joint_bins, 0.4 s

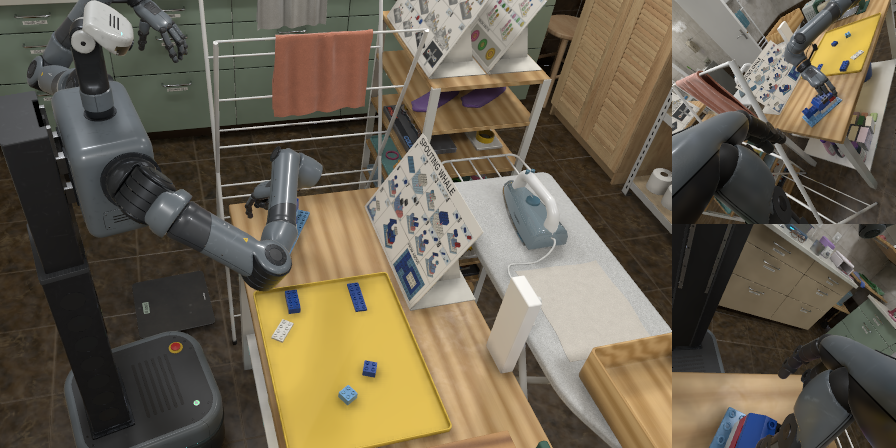R joints 44 43 -52 109 97 -82 -67, 422 -28 895, -2 2 -100, -65 76 2, 45, tips 17 4 123, 27 88 125, 6 43 71, -13 41 62. L joints -28 63 78 131 125 -106 -20, 280 410 1205, 0 0 -100, -66 75 0, 96, tips 17 13 122, 29 -106 123, 6 -107 125, -18 -107 121. Torso joints 686. Base. Camera -72 -1281 2129, 37 63 -68, 89 -44 7

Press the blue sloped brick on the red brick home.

124 125 124 123 124 132 124 120 128 128 128 128 128 128 128 128 129 128 127 130 128 128 128 128 128 128 128 255 128 128 128 128 128 128 128 128 128 128 128 128 128 128 128 128
